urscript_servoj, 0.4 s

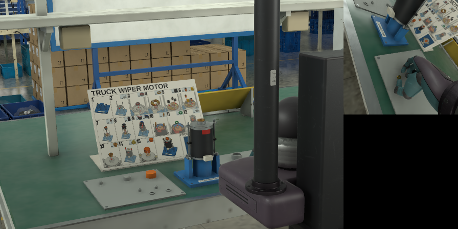R joints 82 81 65 99 -56 32 -44, 499 -180 1, 1 1 -100, 78 63 1, 12, tips 18 28 107, 18 66 107, 6 43 74, -10 40 66, -21 39 59. Torso joints 695. Base. Camera -1074 771 662, 90 -36 -24, -38 -93 -3
servoj([1.4236, 1.4172, 1.1389, 1.7289, -0.9817, 0.5628, -0.7716])
rq_move(223)
set_thumb([0.018, 0.028, 0.107])
set_index([0.018, 0.066, 0.107])
set_middle([0.006, 0.043, 0.074])
set_ring([-0.010, 0.040, 0.066])
set_little([-0.021, 0.039, 0.059])
set_torso([0.695])
set_base([0.000, 0.000, 0.0000])

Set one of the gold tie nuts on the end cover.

servoj([1.4206, 1.4249, 1.1309, 1.7247, -0.9859, 0.5560, -0.7763])
rq_move(236)
set_thumb([0.018, 0.033, 0.107])
set_index([0.018, 0.062, 0.108])
